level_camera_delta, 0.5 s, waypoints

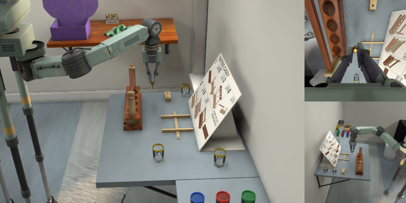R -16 745 1522, 0 100 0, 100 0 2, 11. Base. Camera 942, -1 49 87, 100 2 0

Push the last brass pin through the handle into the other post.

R452453398500499500495
